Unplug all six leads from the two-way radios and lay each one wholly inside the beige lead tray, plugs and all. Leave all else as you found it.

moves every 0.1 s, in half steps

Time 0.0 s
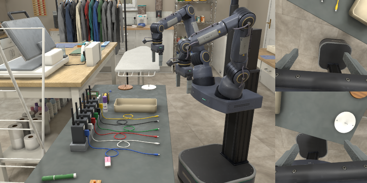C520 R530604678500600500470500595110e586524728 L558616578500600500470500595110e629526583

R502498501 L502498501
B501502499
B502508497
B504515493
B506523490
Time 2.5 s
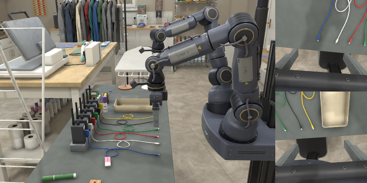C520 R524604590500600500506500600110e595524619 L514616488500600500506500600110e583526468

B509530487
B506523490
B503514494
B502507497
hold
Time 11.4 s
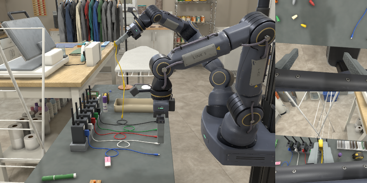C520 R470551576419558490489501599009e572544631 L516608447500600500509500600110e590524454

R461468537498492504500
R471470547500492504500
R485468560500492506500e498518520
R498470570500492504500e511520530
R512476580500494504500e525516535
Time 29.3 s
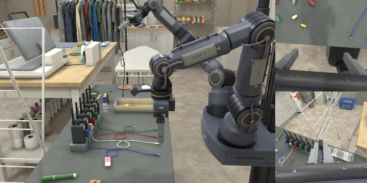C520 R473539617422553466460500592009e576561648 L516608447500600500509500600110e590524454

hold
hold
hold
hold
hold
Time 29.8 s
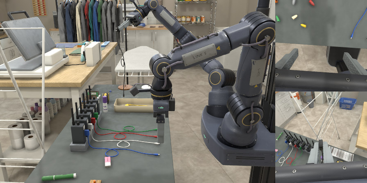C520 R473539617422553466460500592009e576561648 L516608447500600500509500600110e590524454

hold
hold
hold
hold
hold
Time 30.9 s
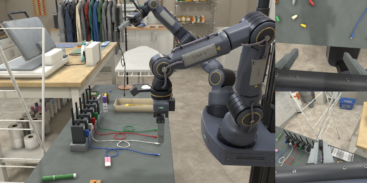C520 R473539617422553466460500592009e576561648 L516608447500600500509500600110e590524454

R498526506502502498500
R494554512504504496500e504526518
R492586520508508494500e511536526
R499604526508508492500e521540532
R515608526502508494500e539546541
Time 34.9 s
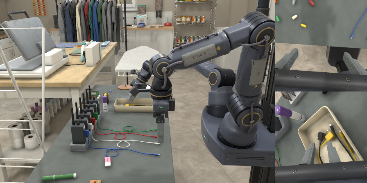C520 R485641611446583485545543578028e582590662 L516608447500600500509500600110e590524454

R528434487518490510500e518456498
R515436462522486512500
R486460430522486514500
R464488411522488514500e419482460
R452500399522488514500e399496448
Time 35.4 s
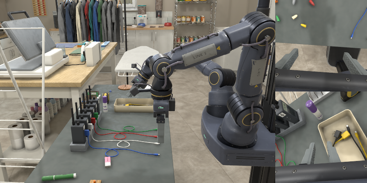C520 R484631599439579494532532589028e575580657 L516608447500600500509500600110e590524454

R452500401520488512500e401500440
R452498399520488512500e402498430
R454500401520488512500e408502424
R452500397520486514500e412506418
R452500399520486514500e418508410
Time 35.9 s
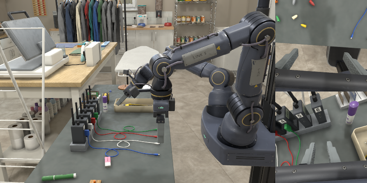C520 R469632570431572501518516597028e551580639 L516608447500600500509500600110e590524454

R452500401520488512500e428508408
R452500403520488512500e434510403
R452502413518488512500e446512409
R448504427516490512500e456516419
R447510459
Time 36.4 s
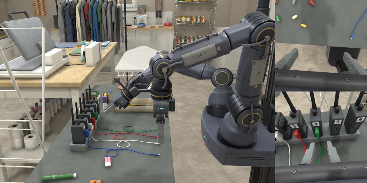C520 R457633549424565505508501600028e535583615 L516608447500600500509500600110e590524454

R448512485
R450514501
R456514505
R474508505
hold
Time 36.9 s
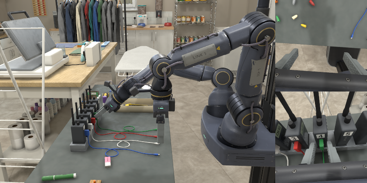C520 R444637547424565506508500600028e531587609 L516608447500600500509500600110e590524454

hold
R502496502502500502472
hold
R502498502500500500500
hold
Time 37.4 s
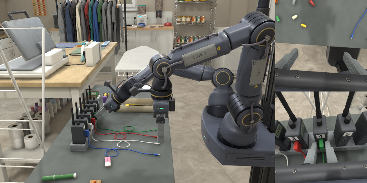C520 R444636547424564506508500600012e531587609 L516608447500600500509500600110e590524454

hold
hold
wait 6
R516498500
R530498499e504502514
R546494499
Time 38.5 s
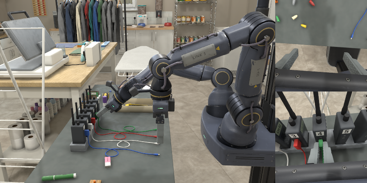C520 R448636547423564506508500600009e532587610 L516608447500600500509500600110e590524454

R550484499
R542456501500496500500
R536430503
R538408503500494502500e524450521
R540400503500494502500e528448521
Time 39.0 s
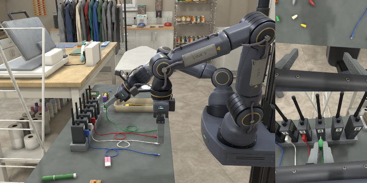C520 R459621547423563503504500600009e536577615 L516608447500600500509500600110e590524454

R540394505500494502500e530446519
R540392503500494502500e534442517
R542392503500492502500e536446517
R542394505498494502500e536450515
R542392505498494502500e536452513
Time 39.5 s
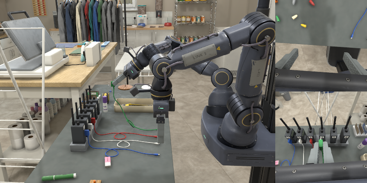C520 R469593548421562498498501600009e546563620 L516608447500600500509500600110e590525454

R540392505500494502500e536454509
R534392509500492502500e534460507
R528392513500492502500e534464509
R518406520500492502500e530474511
R507418524500490504500e524482511
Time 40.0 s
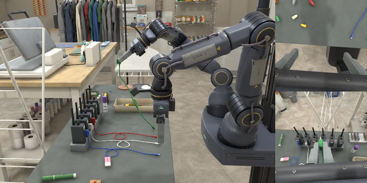C520 R476568550421561493492501600009e555553623 L516608447500600500509500600110e590524454

R493436530498490504500e516496516
R483444536498490504500e510502518
R471458543500490504500e504510518
R465466547500490504500e500514518
R467472553500490504500e505518524
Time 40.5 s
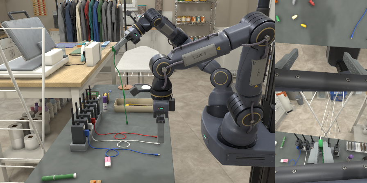C520 R469555561420558484481501598009e557554627 L516608447500600500509500600110e590524454

R475474557498490504500e507518526
R483476560498490504500e509518530
R487478566500490504500e513518530
R494474582500492504500e519518536
R500472594500492504500e523520538
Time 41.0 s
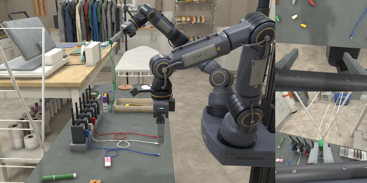C520 R465548580420556477473501596009e561558635 L516608447500600500509500600110e590525454

R508472594500492502500e527516537
R512476590500492502500e525516533
R516476582500494502500e523514530
R516480576500494502500
R514482568500494502500
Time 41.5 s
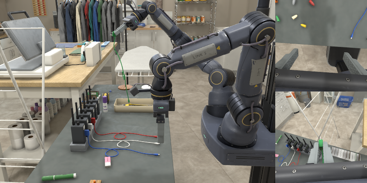C520 R468543601421554471466500594009e567562644 L516608447500600500509500600110e590524454

R511484560
R511486554500496502500
R511486548
R509488540498498500500e500508504
R509490532500498500500
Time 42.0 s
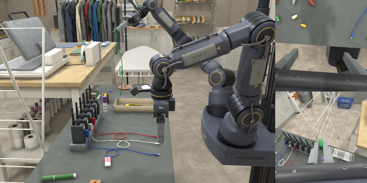C520 R471540614421553469463501593009e570563647 L516608447500600500509500600110e590524454

R507494524500498500500
R504494518500498502500
R504496508
hold
hold
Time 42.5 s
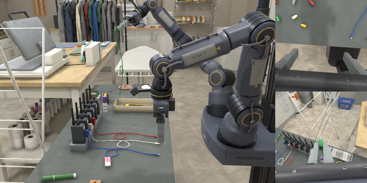C520 R471539617421553468462500593009e571564647 L516608447500600500509500600110e590524454

hold
hold
hold
hold
hold
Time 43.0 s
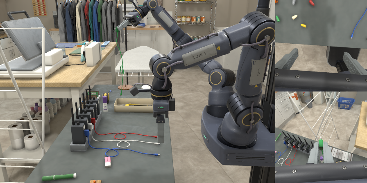C520 R471539617421553468462500593009e571564647 L516608447500600500509500600110e590524454

hold
hold
hold
hold
hold
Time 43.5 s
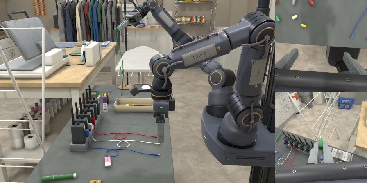C520 R471539617421553468462500593009e571564647 L516608447500600500509500600110e590524454

hold
hold
hold
hold
hold
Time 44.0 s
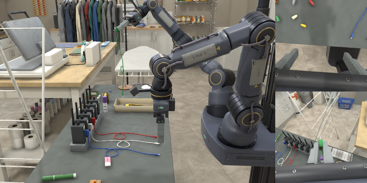C520 R471539617421553468462500593009e571564647 L516608447500600500509500600110e590524454

hold
hold
hold
hold
hold
hold
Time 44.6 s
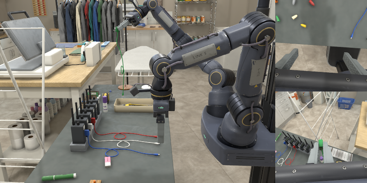C520 R471539617421553468462500593009e571564647 L516608447500600500509500600110e590524454

R502524504502502498500
R502554510504506496500
R504586520504508492500e521540534
R511600524504510492500e525548537
R521606528500510492500e539556543
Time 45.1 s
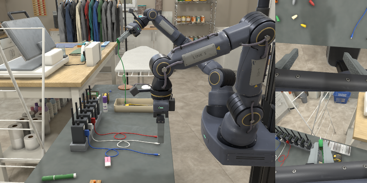C520 R472558621422558475468499595009e575571653 L516608447500600500509500600110e590524454

R531602527494508496500e549560545
R539598525490508498500e557566545
R542598521490508498500e559564539
R544600515492518494500e561544529
R542598507498526490500e558520519
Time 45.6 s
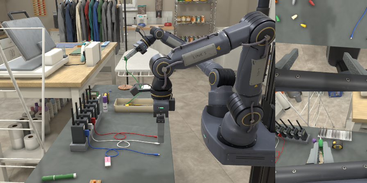C520 R482585627421559480480507598009e591586664 L516608447500600500509500600110e590524454

R538596497500532488500e544500509
R532592489500534486500e528488503
R524594479492530482500e506492500
R513594470484526480500e484506498
R499594458478524480500e462520497
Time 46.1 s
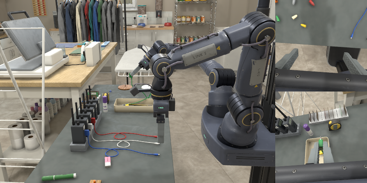C520 R488607624427568495506513599009e596586665 L516608447500600500509500600110e590524454

R485590450476524485500e448526493
R471580447474524491500e440530489
R463576443472524495500e434542485
R461568445472526497500e436546483
R463564453472528497500e444552483
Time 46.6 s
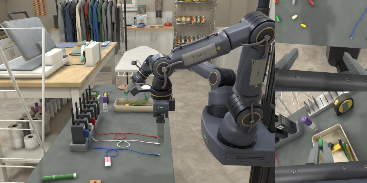C520 R479630609432573494531537588009e581595662 L516608447500600500509500600110e590524454

R473556473474528495500e458546485
R488548492478528490500e472536489
R502540512480528486500
R511536524480528484500
R515526528484524486500
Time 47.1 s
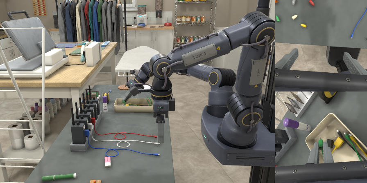C520 R477642610438578495556548568009e575604660 L516608447500600500509500600110e590524454

R513518524488518490500
R508510514494510494500
hold
hold
R502498500500500500500
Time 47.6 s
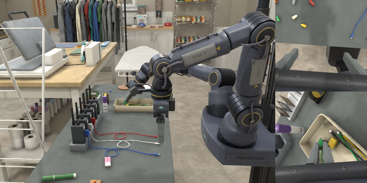C520 R478644612441581496562548562009e576605660 L516608447500600500509500600110e590524454

hold
R502498500500500500519
hold
hold
hold
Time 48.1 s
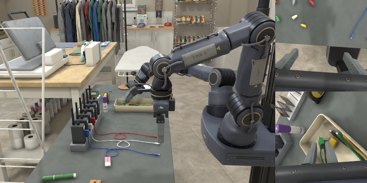C520 R478644612441581496562548562027e576605661 L516608447500600500509500600110e590524454

hold
hold
R508490500502498502500
R522470502506496502500
R534448493512490504500e520470510
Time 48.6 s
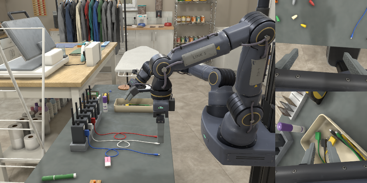C520 R481640612440580497560547565028e577603661 L516608447500600500509500600110e590524454

R535436473518484506500e510460504
R521444448522480508500e484454490
R492466420524480507500e443464471
R470488401522482508500e413478452
R462500393520482508500e405486440
